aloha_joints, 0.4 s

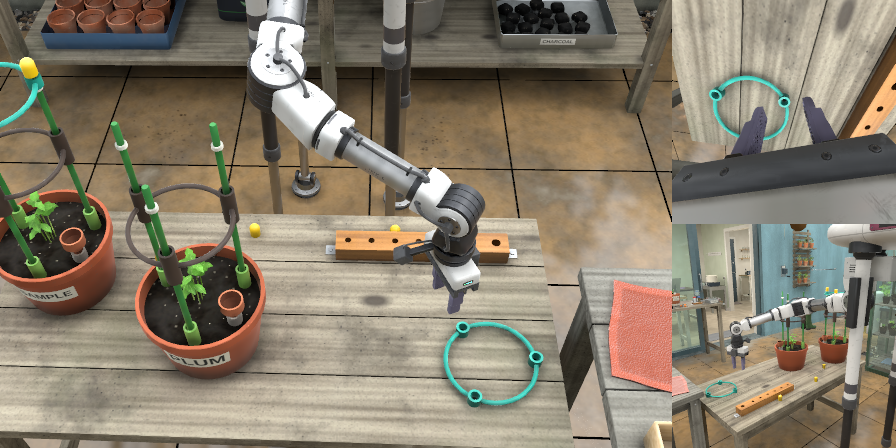R joints 1 79 -102 70 84 -75 -52, 739 344 138, 0 0 -100, -84 -55 0, 46. Torso joints 673. Base. Camera 1510 331 1218, -63 -15 -76, -20 98 -3
[0.020, 1.380, -1.781, 1.223, 1.461, -1.312, -0.911, 0.42, 0.673, 0.000, 0.000, 0.000]

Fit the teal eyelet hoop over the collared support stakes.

[-0.132, 1.265, -1.802, 1.026, 1.412, -1.220, -1.112, 0.42, 0.674, 0.000, 0.000, 0.000]
